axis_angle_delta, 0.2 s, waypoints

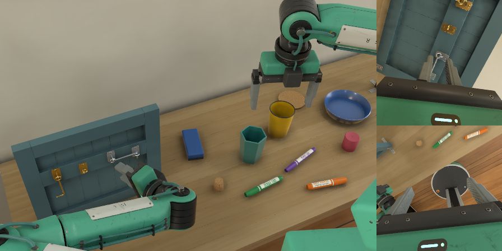R 494 84 410, 0 0 -100, 0 -100 0, 110. L 484 440 208, 75 60 -30, 14 29 95, 26. Camera -236 357 1080, 71 -7 -71, -8 -100 2

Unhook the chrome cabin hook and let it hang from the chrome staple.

right position: 0.0 0.0 0.0; rotation: 0.81 -0.58 -0.04 0.1
left position: 0.3 -0.9 -0.9; rotation: 0.61 -0.39 -0.69 10.1
